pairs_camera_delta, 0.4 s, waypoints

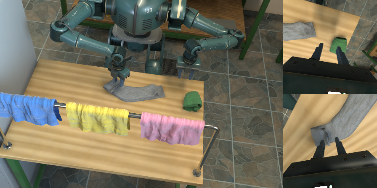R -120 -62 1728, -7 61 79, 77 53 -35, 34. L 220 -89 1671, -7 61 79, 99 14 -2, 44. Base. Camera 2210, 7 -61 -79

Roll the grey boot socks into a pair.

R: position x=-51 y=-32 z=+28 rotation rx=-7.0 ry=+6.3 rz=-5.5 grip=+3 | L: position x=+0 y=+0 z=+0 rotation rx=+0.0 ry=+0.0 rz=-0.1 | base forward=+0 left=+0 turn_left=+0.0
